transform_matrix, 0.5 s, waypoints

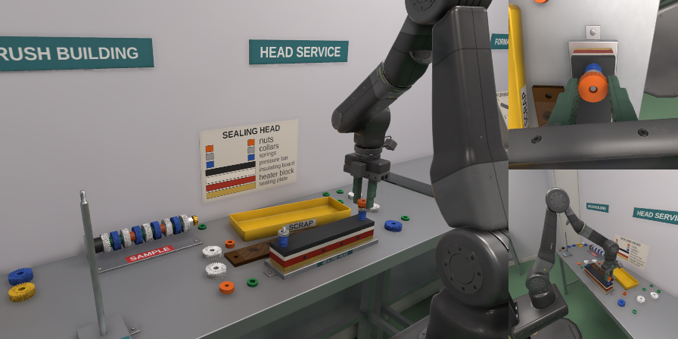R 459 -166 897, 0 0 -100, -100 -8 0, 30. Base. Camera -174 582 1283, 80 -51 -30, -54 -84 0
matrix: 0.085 -0.996 -0.001 0.459 -0.996 -0.085 -0.001 -0.166 0.001 0.001 -1.000 0.897; gripper: 0.030
base: 0.000 0.000 0.000

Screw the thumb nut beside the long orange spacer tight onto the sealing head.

matrix: -0.331 -0.944 -0.002 0.459 -0.944 0.331 0.001 -0.166 0.000 0.002 -1.000 0.897; gripper: 0.022
